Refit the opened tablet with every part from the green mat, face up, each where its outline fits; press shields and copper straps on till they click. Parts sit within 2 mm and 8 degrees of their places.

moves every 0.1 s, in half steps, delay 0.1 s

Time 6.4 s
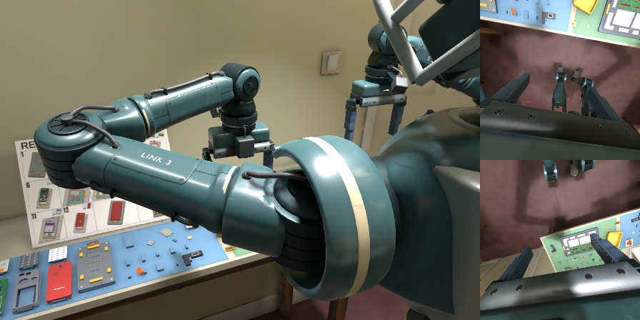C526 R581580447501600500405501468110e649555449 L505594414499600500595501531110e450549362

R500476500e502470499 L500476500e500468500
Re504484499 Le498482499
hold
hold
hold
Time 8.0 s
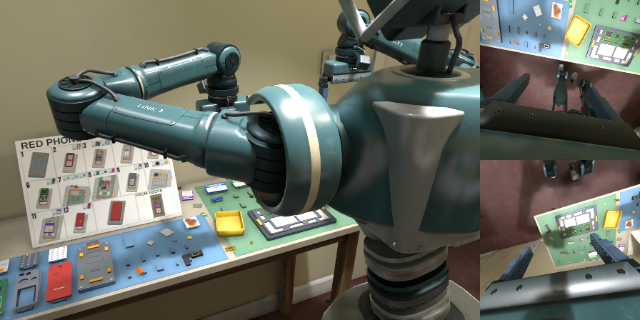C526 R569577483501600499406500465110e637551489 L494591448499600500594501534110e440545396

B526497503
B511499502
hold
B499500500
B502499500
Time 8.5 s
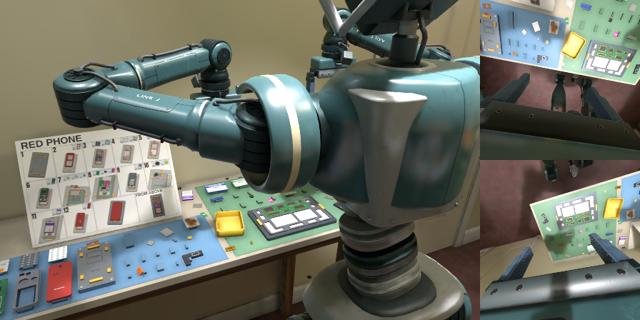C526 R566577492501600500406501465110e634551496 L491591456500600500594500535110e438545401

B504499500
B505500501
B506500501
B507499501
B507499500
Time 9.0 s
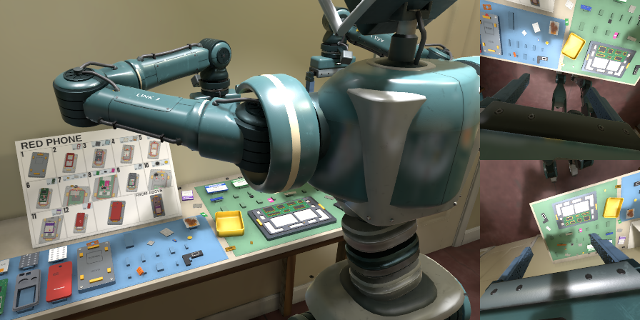C526 R565577494501600500407501464110e634551499 L490591457500600500594500535110e438545404

B507499501
B508499501
B509499501
B510499501
B510499501
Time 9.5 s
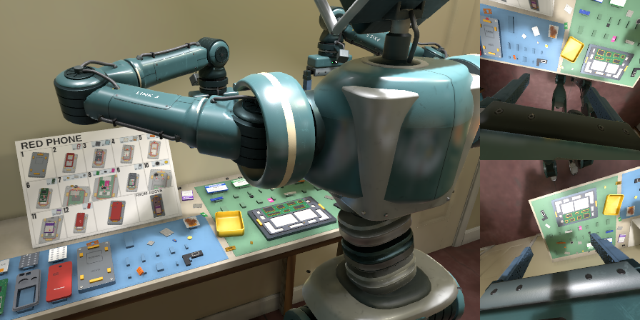C526 R564577498501600500407501464110e632551503 L489591461500600500594500535110e437545407

B510499501
B510499501
B511499502
B511499502
B511499501
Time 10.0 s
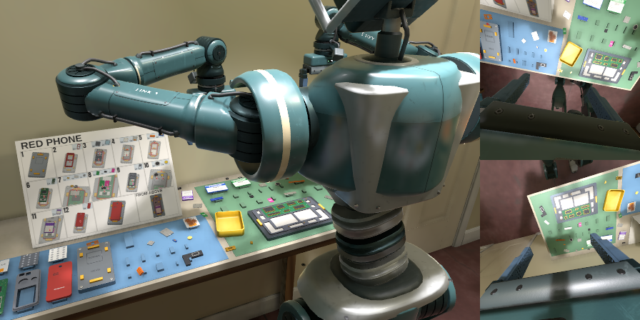C526 R562577503501600500407500464110e630551509 L487591466499600500593500536110e435545412

B511499501
B511499501
B511498502
B511498501
B511499501
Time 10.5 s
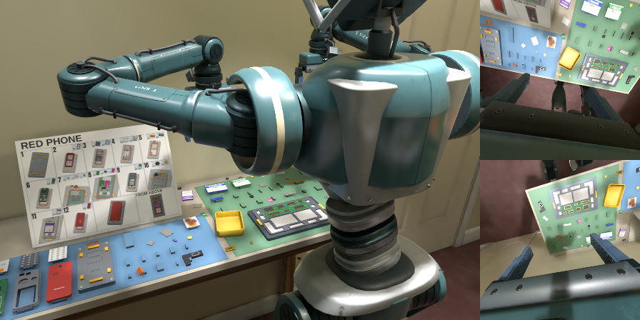C526 R560577509501600500407501463110e628551515 L486591472500600500593500536110e434545417

B510499501
B509499502
B509499501
B508499501
B507499501
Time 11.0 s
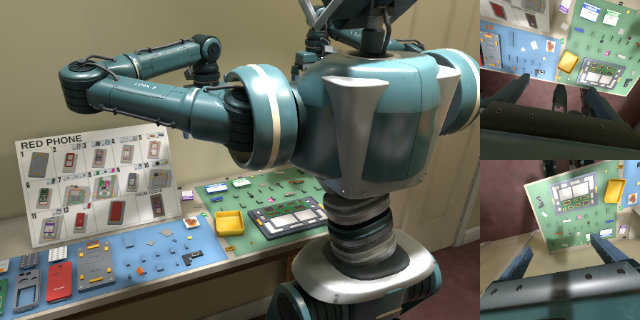C526 R558577514501600500407500463110e626551520 L484591476499600500593500537110e432545421

B506500501
B506500500
B505500500
B504499501
B503499501
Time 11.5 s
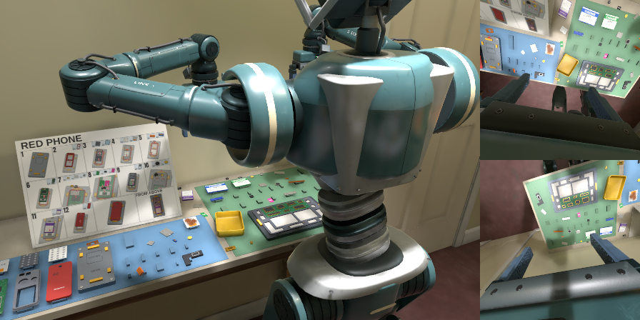C526 R557577517501600500407501463110e625551523 L483591479500600500593500537110e431545424

B503500500
hold
hold
hold
hold
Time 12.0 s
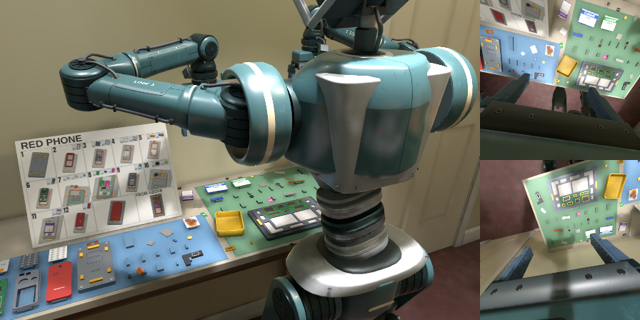C526 R556577517501600500407501463110e625551523 L482591480500600500593500537110e431545424

hold
hold
hold
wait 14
L500514506500512500460
L502530515500528500460
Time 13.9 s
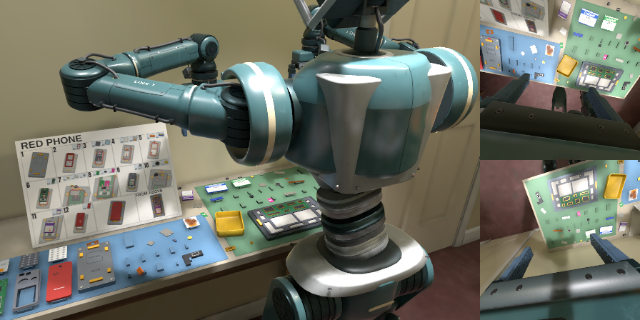C526 R557577517501600500407501463110e625551523 L483591480499600500593500536109e431545425

L501550525500544500460
L500564534500556500460
L503574539500562500460
L504580543500564500460
L503584545502564501460e514532536
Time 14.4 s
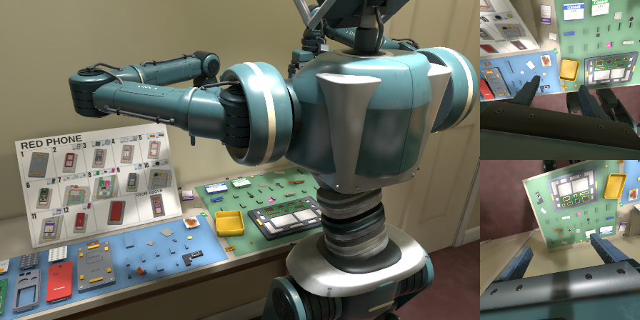C526 R557577517501600500407501463110e625551523 L483606488500600500600500492064e433553432

L501584544502564501461e516528536
L501584544502562501500e518532537
L501584544500562500500e520534537
L501584544500564500500e521534536
L501582544502564501500e524534537
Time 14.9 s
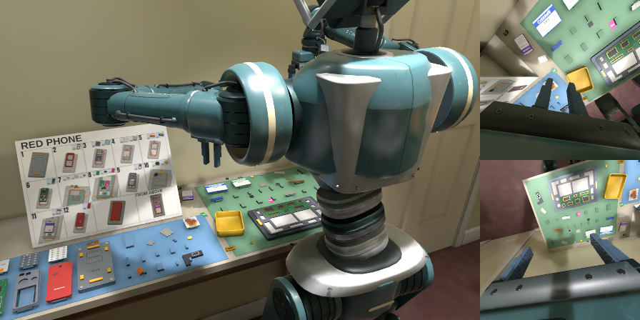C526 R557577517501600500407501463110e625551523 L485628499500600499579500439021e438561442

L502584542502562501500e527536535
L502584542502560501500e531538537
L501578538502548501500e530536532
L501570530500530500500e527532527
L500554521500514500500
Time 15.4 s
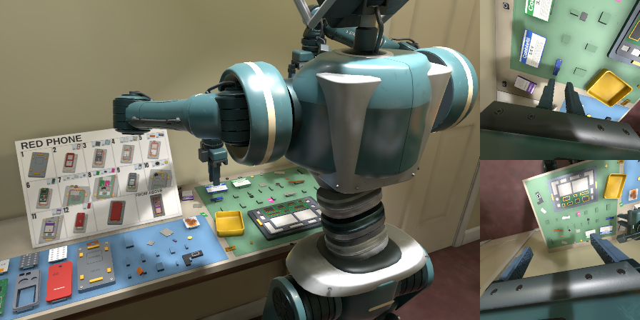C526 R557577517501600500407501463110e625551523 L486650510500600500540500408021e446570451

L498536512
L499518504
L500506500502500501500
hold
hold
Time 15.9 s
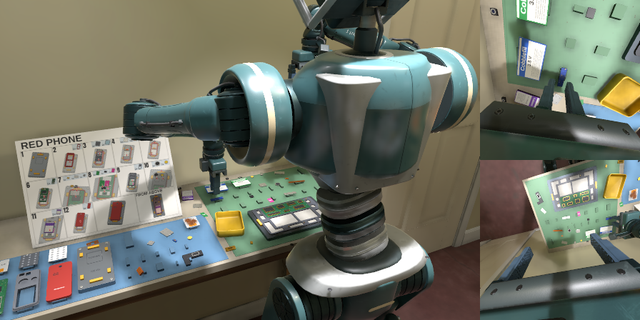C526 R557577517501600500407501463110e625551523 L486657512500600500537500407021e447573452

L502506499
L507512498
L507520498500502500500
L504522499
L500522500
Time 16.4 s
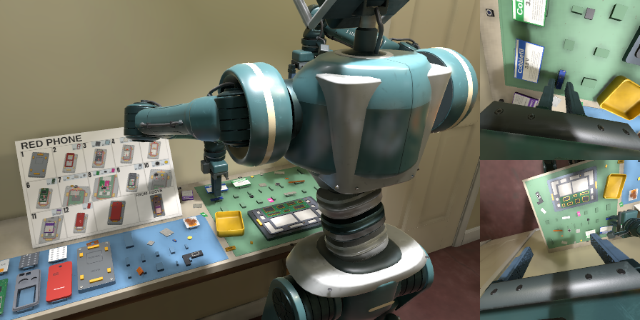C526 R557577517501600500407501463110e625551523 L487660511500600500536500407021e448575452

L500518500
L500512500
L500506500
hold
hold
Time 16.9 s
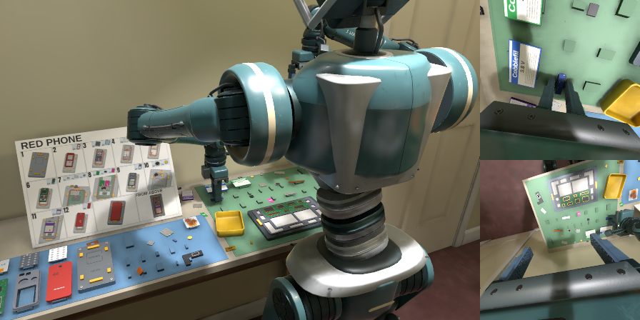C526 R557577517501600500407501463110e625551523 L487663511500600500536500407021e449577452

L500500500501500498479
hold
hold
hold
hold
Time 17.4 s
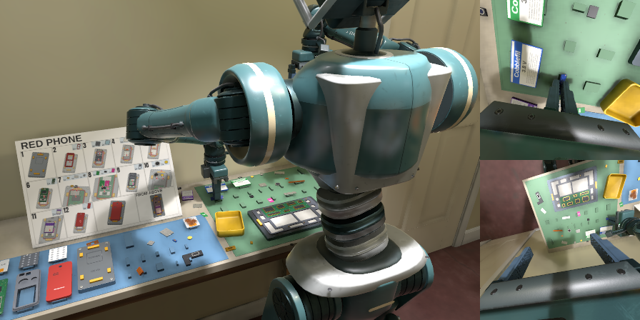C526 R557577517501600500407501463110e625551523 L487662511501600500536500407003e449576452

hold
hold
L497502503499500502500
L499490502498500501500
L505478497489498497500
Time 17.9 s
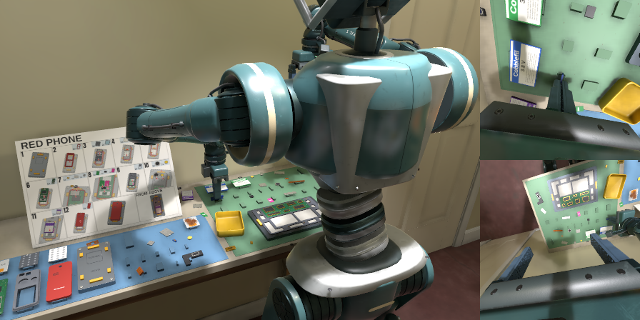C526 R557577517501600500407501463110e625551523 L487661511501600499536499407002e449576452

L517470493478498491500
L532482491471498487500
L545500491467498486500
L545514489465498485500
L537518488466498488500
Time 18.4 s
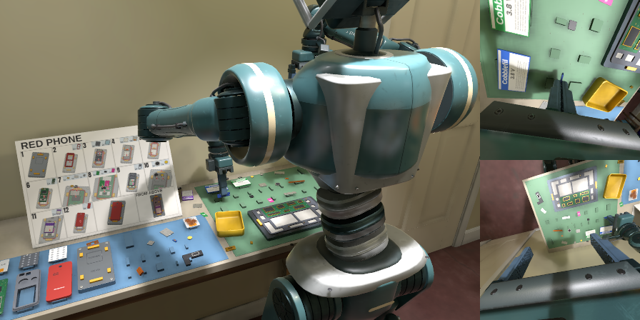C526 R557577517501600500407501463110e625551523 L495659509511596473536471411002e457578460

L524520491474500490500
L514518494481500492500
L507512498491500495500
Le508498507
hold
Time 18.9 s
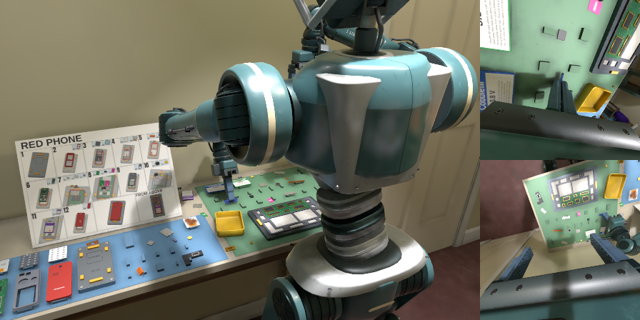C526 R557577517501600500407501463110e625551523 L499662507517590459534456417002e465582464

hold
L500504500
L498508499498498499500
hold
L500504500500500500514
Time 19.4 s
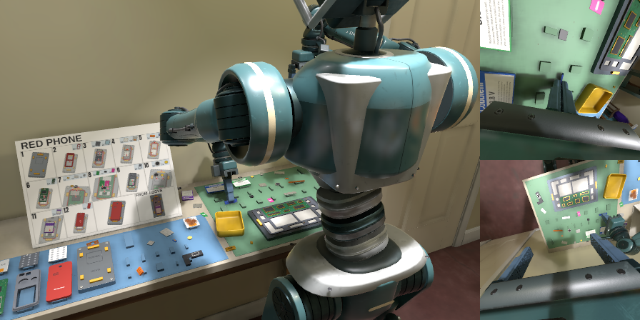C526 R557577517501600500407501463110e625551523 L499663507518589459534455417002e466582464

L500502500500500500511
L500502500500500500500
L500500500
L500498500500500500508
L496498505
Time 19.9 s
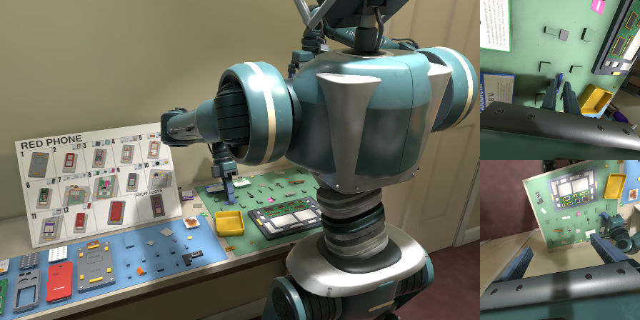C526 R557577517501600500407501463110e625551523 L499663507518589459534455417014e466582464

L495496509502500501500
L498494508509500505500
L496490505518500510500
L499488502526500512500
L500486500532500512500
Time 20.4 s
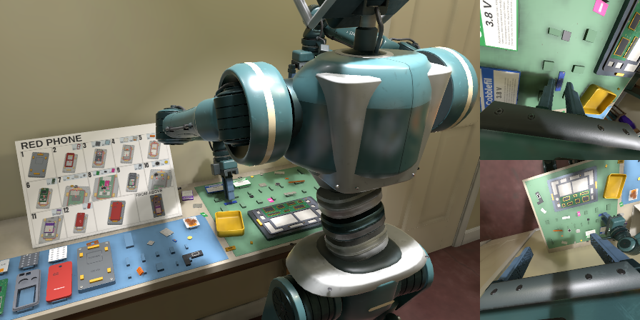C526 R557577517501600500407501463110e625551523 L498661508512594470536467413021e461580462

L501486496532500512500
L500490494531500514500
L501492496529500513500e470478481
L501496498524500509500
L500498500515500507500
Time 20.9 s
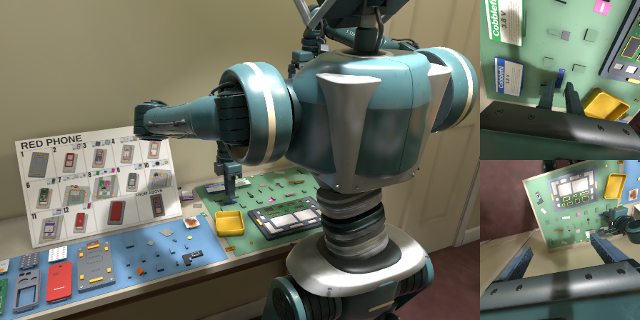C526 R557577517501600500407501463110e625551523 L498659508502600497539497408021e451574456

hold
hold
hold
L502516499
L503530497
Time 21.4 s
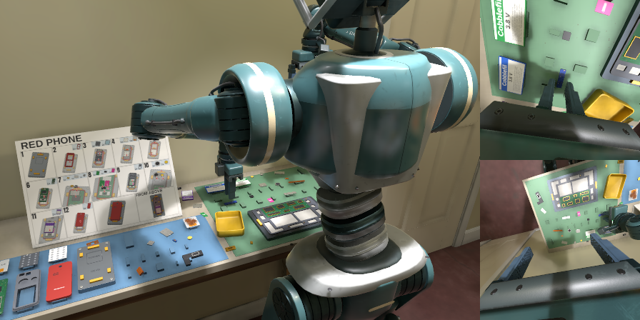C526 R557577517501600500407501463110e625551523 L498660508500600500539500408021e451575455

L503532497
L500522500
L500512500
L500506500
hold
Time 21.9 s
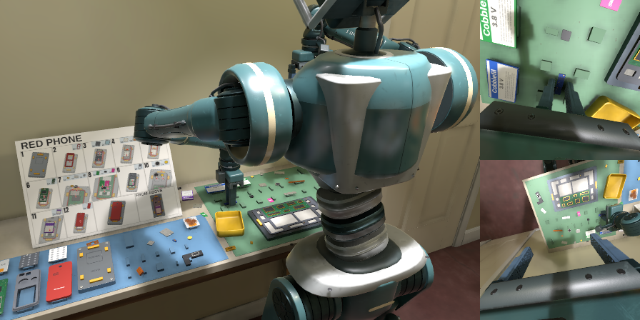C526 R557577517501600500407501463110e625551523 L499665508500600499539499408021e453578456

hold
L500500500500500500479
hold
hold
hold
hold
